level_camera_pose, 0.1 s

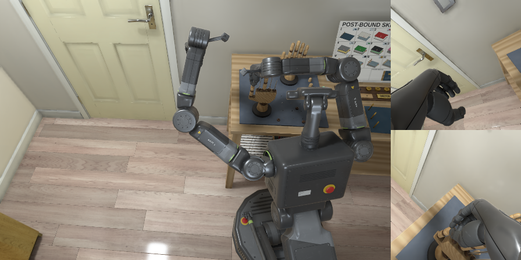R 231 931 887, -1 100 1, -13 -1 99, 0, tips 16 43 123, 21 56 126, 3 50 121, -13 67 122, -28 69 110. L -14 816 923, 0 100 0, 16 0 -99, 29, tips 15 -25 124, 21 -69 125, 4 -69 125, -12 -70 122, -28 -72 109. Base. Camera 1917, -3 83 56, 100 4 0
R558733472499600501487499599000t500500500i500500500m500500500r500500500l500500500 L496704481500600500516500401029t500500500i500500500m500500500r500500500l500500500 B500500500

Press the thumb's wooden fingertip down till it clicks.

R558735472500600500487500599000t497501499i499496499m500503502r500501500l500501500
